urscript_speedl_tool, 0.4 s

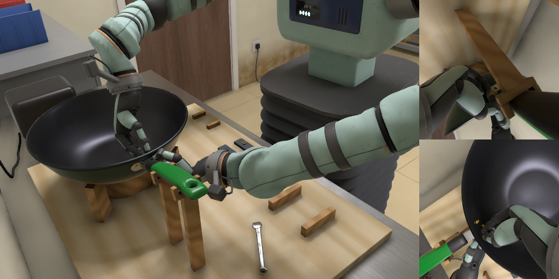R -143 381 543, 57 46 -68, -48 86 18, 0, tips 10 38 102, 18 44 104, 3 48 104. L -134 392 532, -86 -44 26, 36 -88 -30, 6, tips 15 -26 90, 15 -52 92, 6 -37 62. Base. Camera 1397, -4 56 83, 100 7 0

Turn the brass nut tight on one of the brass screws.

speedl(in_tool([0.000, 0.000, 0.000, 0.00, 0.00, 0.00]), a=5) # right
rq_move(255) # right
set_thumb([0.000, 0.000, 0.000]) # right
set_index([0.000, 0.000, 0.000]) # right
set_middle([0.000, 0.000, 0.000]) # right
speedl(in_tool([0.000, -0.004, 0.000, 0.00, 0.00, 0.00]), a=5) # left
rq_move(255) # left
set_thumb([0.000, -0.012, 0.000]) # left
set_index([0.002, 0.015, 0.000]) # left
set_middle([0.000, 0.000, 0.000]) # left
set_base([0.000, 0.000, 0.000])
